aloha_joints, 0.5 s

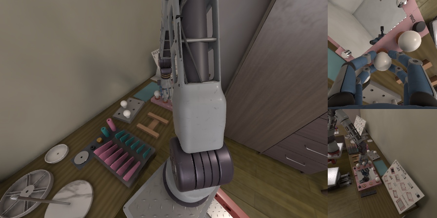R joints 37 32 114 0 35 169, 710 -305 81, 0 0 -100, -90 45 0, 25, tips 19 -21 146, 18 20 146, -18 20 146, -18 -20 146. Torso joints 318. Base. Camera 296 132 571, 49 -50 -72, -71 -70 0
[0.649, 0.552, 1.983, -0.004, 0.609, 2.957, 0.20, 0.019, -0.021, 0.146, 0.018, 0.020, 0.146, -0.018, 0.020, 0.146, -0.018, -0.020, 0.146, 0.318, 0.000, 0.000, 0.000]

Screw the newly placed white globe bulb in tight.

[0.652, 0.552, 1.983, 0.007, 0.609, 2.936, 0.21, 0.019, -0.022, 0.146, 0.018, 0.022, 0.146, -0.018, 0.022, 0.146, -0.018, -0.021, 0.146, 0.318, 0.000, 0.000, 0.000]
